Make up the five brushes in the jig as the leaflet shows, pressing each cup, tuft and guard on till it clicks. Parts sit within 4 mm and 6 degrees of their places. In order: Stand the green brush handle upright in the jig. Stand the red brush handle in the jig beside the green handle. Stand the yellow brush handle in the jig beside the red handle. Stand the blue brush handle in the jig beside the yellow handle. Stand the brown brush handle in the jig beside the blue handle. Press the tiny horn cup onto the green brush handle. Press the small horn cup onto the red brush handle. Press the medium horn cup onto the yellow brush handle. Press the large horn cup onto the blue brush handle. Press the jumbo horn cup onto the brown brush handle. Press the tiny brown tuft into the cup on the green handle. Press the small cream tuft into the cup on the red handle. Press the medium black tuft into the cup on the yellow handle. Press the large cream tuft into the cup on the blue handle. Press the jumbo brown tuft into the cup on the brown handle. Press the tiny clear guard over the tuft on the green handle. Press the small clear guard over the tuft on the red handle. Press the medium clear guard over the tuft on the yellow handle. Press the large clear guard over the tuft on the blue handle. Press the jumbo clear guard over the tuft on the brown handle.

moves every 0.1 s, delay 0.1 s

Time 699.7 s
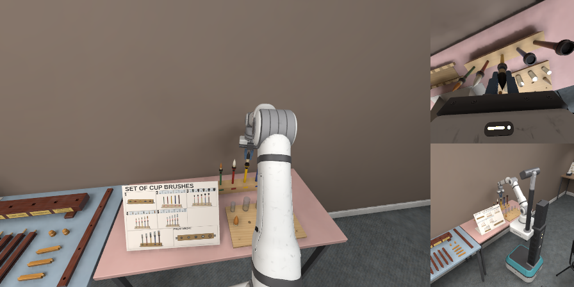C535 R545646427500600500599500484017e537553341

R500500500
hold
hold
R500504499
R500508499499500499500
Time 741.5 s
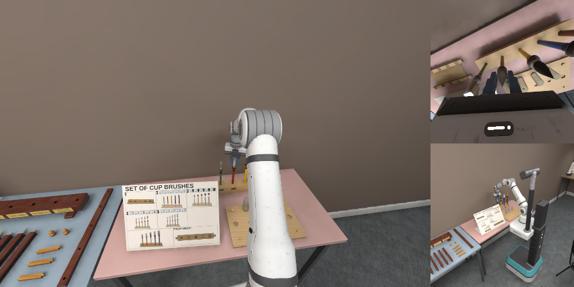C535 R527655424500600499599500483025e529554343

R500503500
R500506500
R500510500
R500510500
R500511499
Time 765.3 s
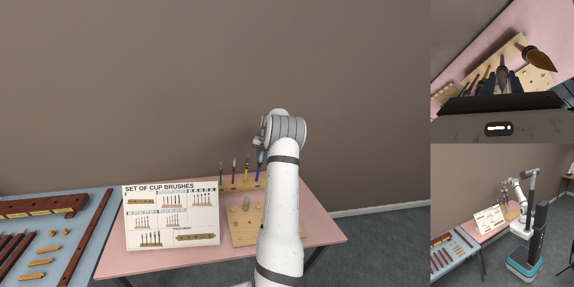C535 R564650429499600499590500457030e547559345

R500510499
R500510499
R500511499
R500510500
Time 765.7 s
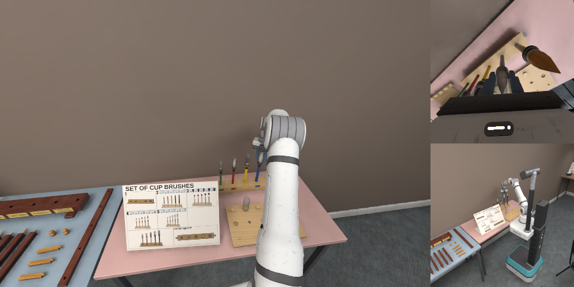C535 R564651430500600500590500457030e547559346

R500505500
R500500499
R500497499
R500495499500500500500
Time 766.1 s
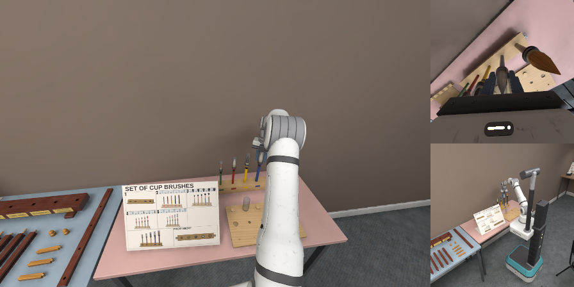C535 R564651429500600500590500457030e547559345

hold
hold
R500499500
hold
hold
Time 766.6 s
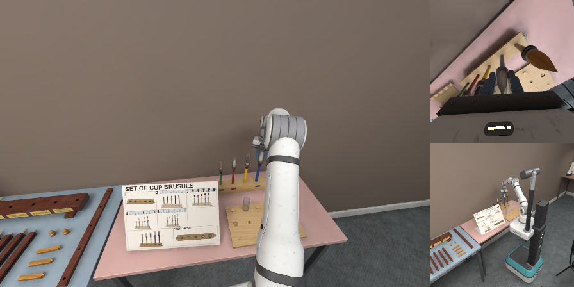C535 R564650429500600500590500457030e546558345

hold
R500502500
R500504500500500500510
hold
hold
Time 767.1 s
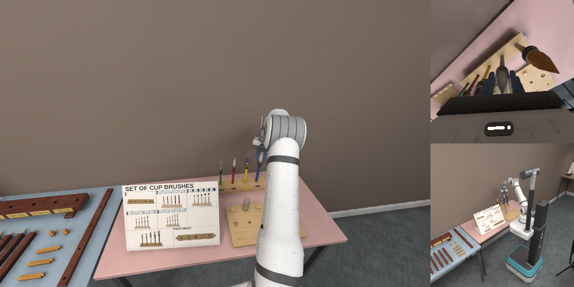C535 R564651429500600500590500457038e547559345

hold
hold
hold
R495494489500500500510
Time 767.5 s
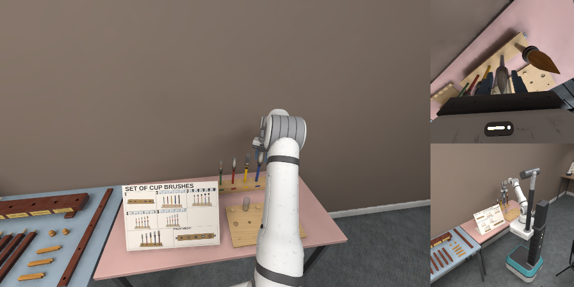C535 R564651429500600500590500457040e547559345

R489490477
R482494464
R479506457
R476523452
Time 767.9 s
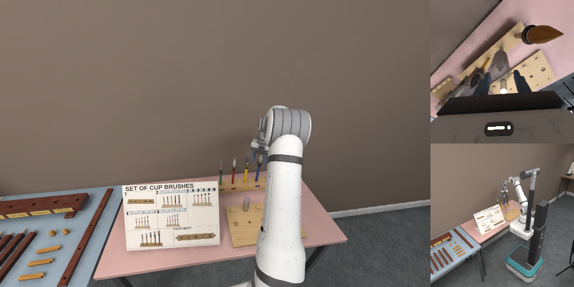C535 R559649419500600500590500457050e544552339

R475534450
R475539450
R477538453
R479535459
